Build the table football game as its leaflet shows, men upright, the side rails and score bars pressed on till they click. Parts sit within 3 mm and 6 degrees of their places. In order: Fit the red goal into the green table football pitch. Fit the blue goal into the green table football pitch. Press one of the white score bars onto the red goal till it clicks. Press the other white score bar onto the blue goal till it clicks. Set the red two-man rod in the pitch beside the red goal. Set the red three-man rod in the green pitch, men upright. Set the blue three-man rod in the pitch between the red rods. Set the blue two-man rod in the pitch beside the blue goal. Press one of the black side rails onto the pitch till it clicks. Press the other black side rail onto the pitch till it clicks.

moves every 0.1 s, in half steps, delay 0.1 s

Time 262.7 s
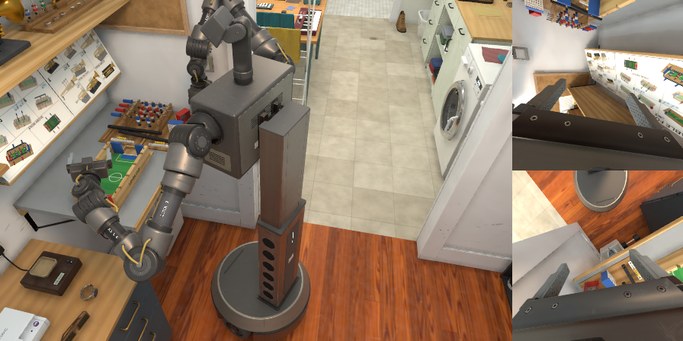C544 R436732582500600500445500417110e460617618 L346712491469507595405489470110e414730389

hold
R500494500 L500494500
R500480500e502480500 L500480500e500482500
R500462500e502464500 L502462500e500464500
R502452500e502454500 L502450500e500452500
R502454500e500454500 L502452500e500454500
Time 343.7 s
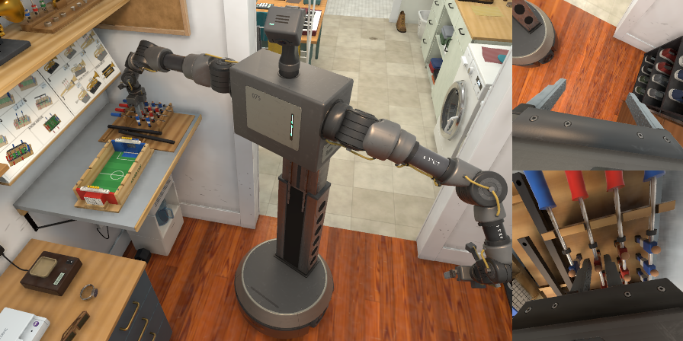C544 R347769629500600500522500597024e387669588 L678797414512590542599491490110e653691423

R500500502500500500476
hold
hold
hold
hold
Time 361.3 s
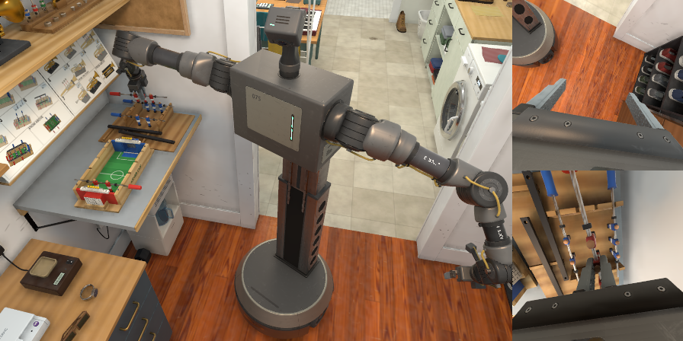C544 R355744630502597523511477597011e377648563 L678797414512590542599491490110e653691423

R491498467510460500500
R492498465510460500500
R492498463510460500500
R490498463510460502500e495500450
R490498463507460504500e497502452
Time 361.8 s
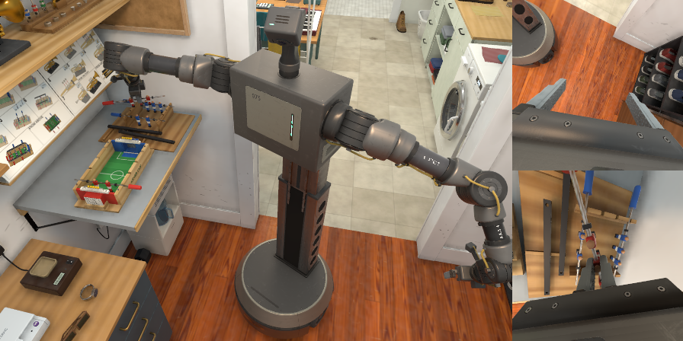C544 R352743621492595531478468592011e374649546 L678797414512590542599491490110e653691423

R490500463505460503500e498504456
R492500465505462503500e499506461
R490500463505460503500e500502465
R491498461505460503500e501502471
R489498458503460503500e501498478
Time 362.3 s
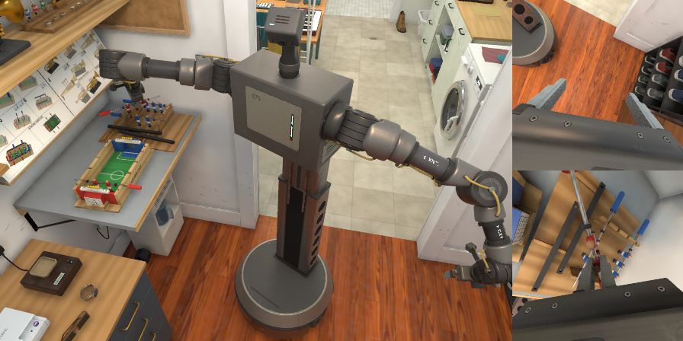C544 R350743612478592532449461577011e373650535 L678797414512590542599491490110e653691423

R491498459501460502500
R491498461501460502500
R491500461501460502500
R491500459500458502500
R492500457500458500500
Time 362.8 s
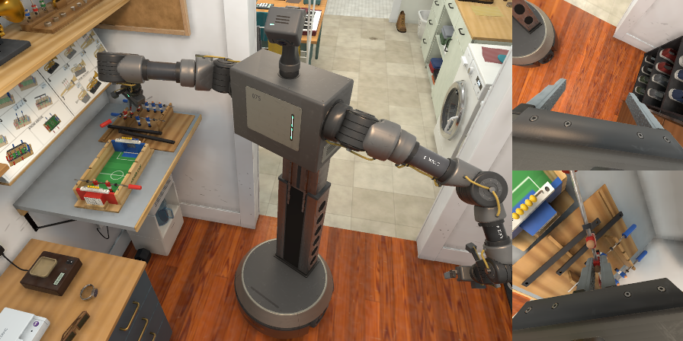C544 R348743601466591524426458553011e374650530 L678797414512590542599491490110e653691423

R494500457500460500500
R494500457500460500500
R493500459498460500500
R493500459499458498500
R493500459499458496500
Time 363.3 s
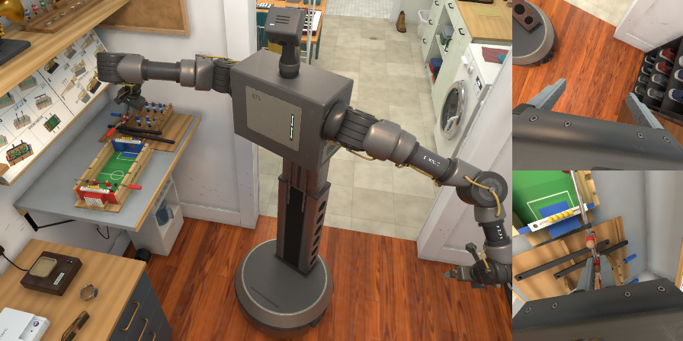C544 R346743590460591511412458523011e374650530 L678797414512590542599491490110e653691423

R496500458499460496500
R496500458499460496500
R496500456499460496500
R498500458499460494500e502486500
R498500458502460492500e504472507
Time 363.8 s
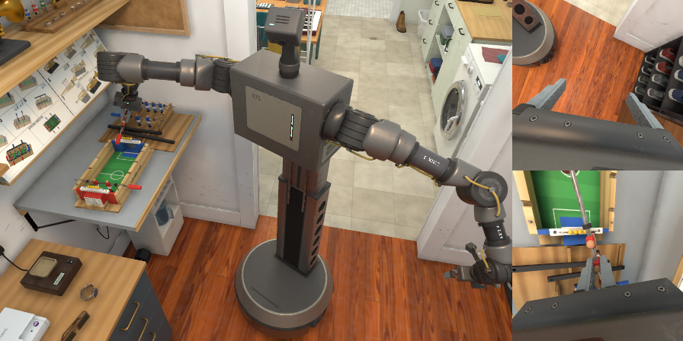C544 R344743580462592496408462490011e374649530 L678797414512590542599491490110e653691423

R497500460502460492500e504476501
R497500460502460492500e502494492
R497500460502460492500e501500486
R499500461504460491500e503492488
R499500463504460491500e504482491
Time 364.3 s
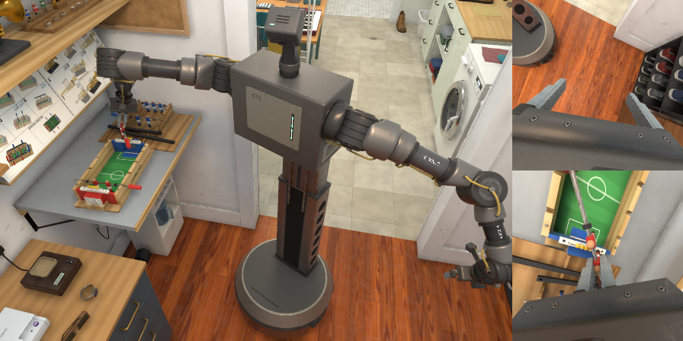C544 R344743569472595486415468457011e374646529 L678797414512590542599491490110e653691423

R499500463506462493500e504488484
R498500465506462493500
R499500463508462492500
R498500465508460492500
R497500462508460492500
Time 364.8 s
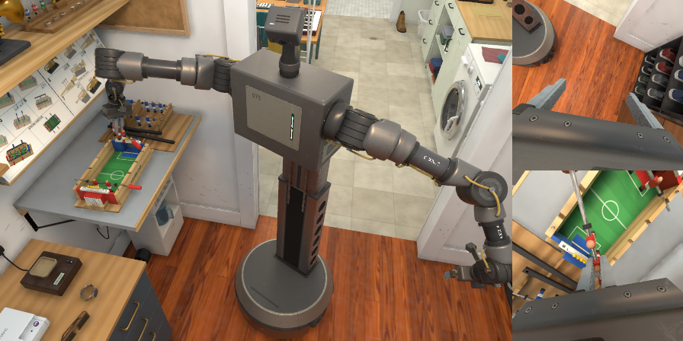C544 R343743560484597483433477429011e375645524 L678797414512590542599491490110e653691422

R498500465510460492500e506504466
R498500465510462494500e509488469
R498500467512462495500e510492465
R497504462512462495500e511506455
R495518452513464497500e511524443
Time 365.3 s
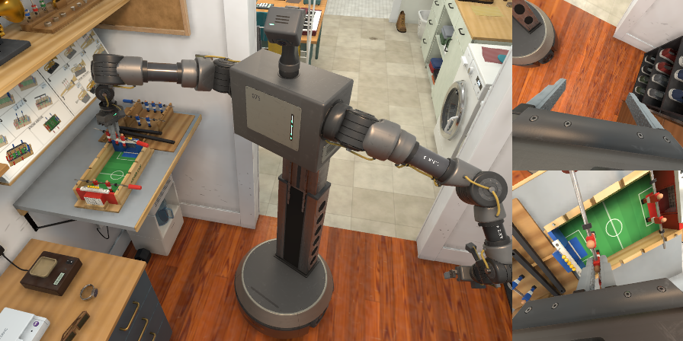C544 R343743551495599488461487409011e377645515 L678797414512590542599491490110e653691423

R493536443511468496500
R493566453511480496500
R494588472511492498500
R498584489506498499500
R500564498
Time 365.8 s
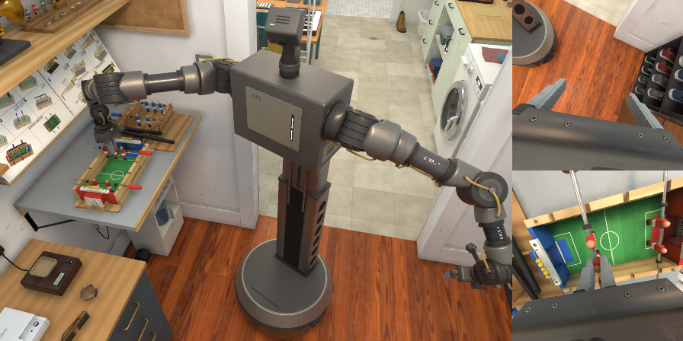C544 R341756539500600498482498402011e379656503 L678797414512590542599491490110e653691422

R500534502502500500500
R502514500
hold
hold
hold
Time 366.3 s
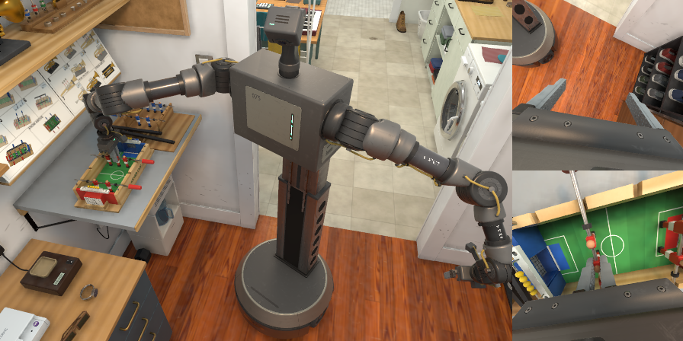C544 R341765539500600500483500402011e379664502 L678797414512590542599491490110e653691422

R498500501
hold
hold
R500506500499500498500
R498510501
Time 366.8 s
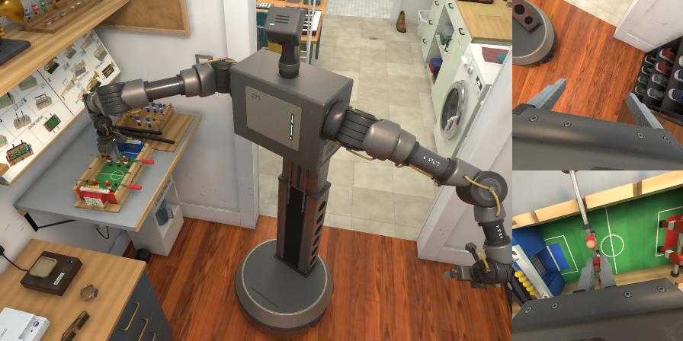C544 R341765539500600500483500402011e379664503 L678797414512590542599491490110e653691422

R498514501
R500514502
R500510500
R500506500
hold
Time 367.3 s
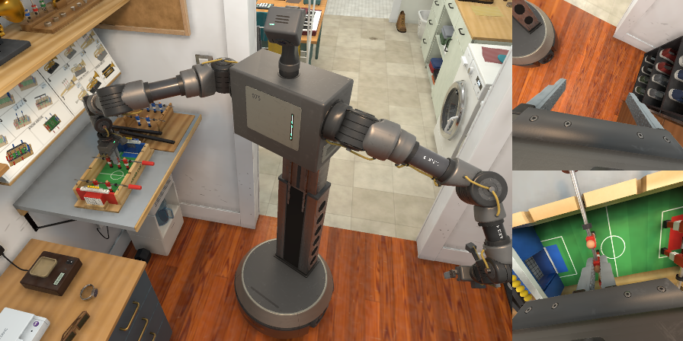C544 R341768539501600500482500402011e378666504 L678797414512590542599491490110e653691422

hold
R500500500
hold
hold
R500500500500500500511
hold
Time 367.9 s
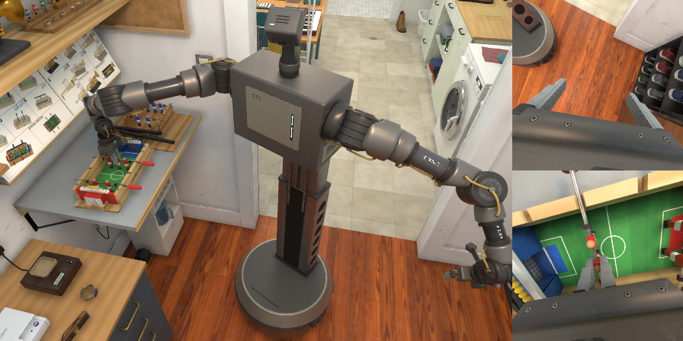C544 R341768539501600500483500402011e378666504 L678797414512590542599491490110e653691422

hold
hold
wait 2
R501474502
R503446507500504500500
R504430517501514506500
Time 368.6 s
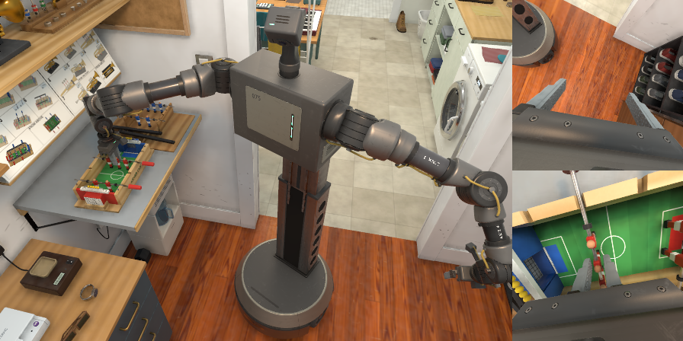C544 R341767540501600500483500402022e379665504 L678797414512590542599491490110e653691422

R507434532501526513500
R507450539502534517500
R505468540502538517500
R505482540502538517500
R505488540500538518500
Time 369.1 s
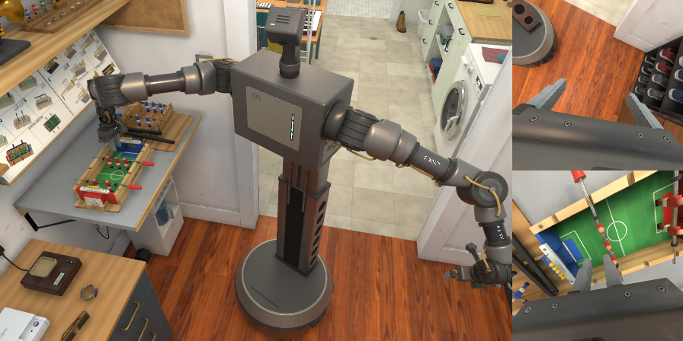C544 R342753547490600502461498408022e380655502 L678797414512590542599491490110e653691422

R507490541498536518500
R509492541496536516500
R508494543496538516500
R508498543496538516500e493492523
R508500543495538513500e492492527
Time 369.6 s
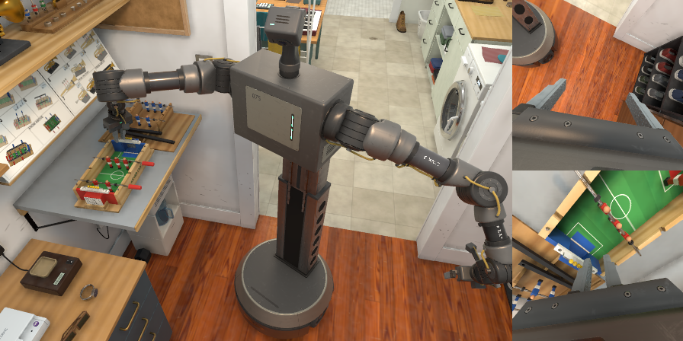C544 R344750557477597505434488426022e379652504 L678797414512590542599491490110e653691422

R508500543495538513500e491494529
R508500543493538513500
R510498544493538513500
R510498545493538513500
R510500545491540510500
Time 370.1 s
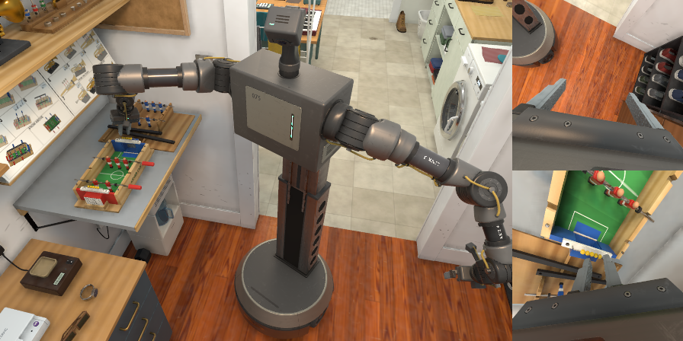C544 R346750568468594509416476452022e377650511 L678797414512590542599491490110e653691422

R510500544489538510500
R510500545489538510500
R512500546492538508500
R512500546490540508500
R512498546490540508500e495492538
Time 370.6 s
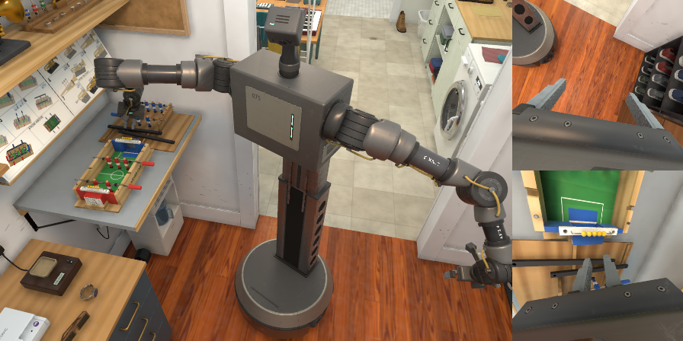C544 R349750580464592514407466485022e375650520 L678797414512590542599491490110e653691422

R514498546490538508500e496488544
R514500546490538506500
R514500546488540505500
R512500546488540505500
R512500546488538505500
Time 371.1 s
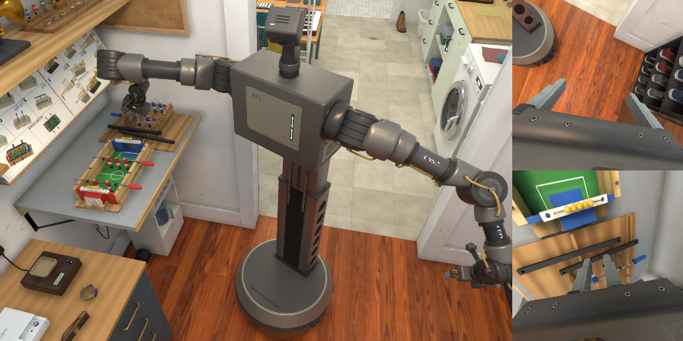C544 R352750591464591518411460521022e374648530 L678797414512590542599491490110e653691422

R514500546490538506500
R514500546490538506500
R514500546488538505500
R514500546488540505500
R514500546490540508500
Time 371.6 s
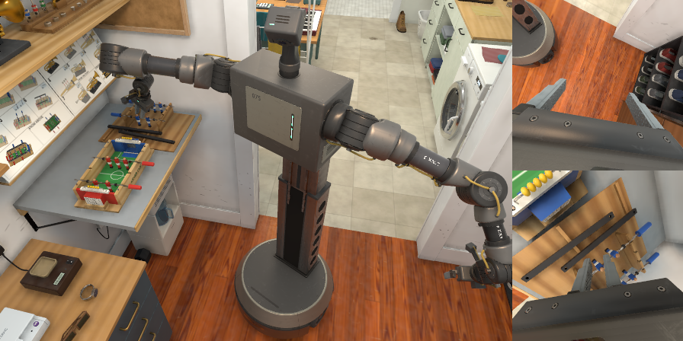C544 R355750603466592521426460554022e374647541 L678797414512590542599491490110e653691422

R512500546490538508500
R514500546490538508500
R512498546490538508500
R514498546490538508500e508492543
R512500546489538510500
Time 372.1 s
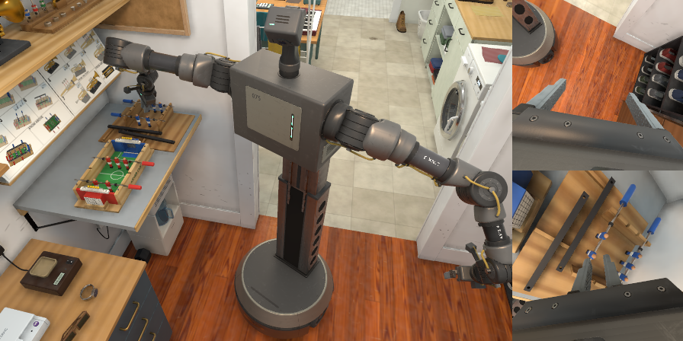C544 R359750615468592524452462579022e375647551 L678797414512590542599491490110e653691422

R512500546489538512500
R512500546489538512500
R512500546489538512500
R512502544489538514500
R510504545489536514500
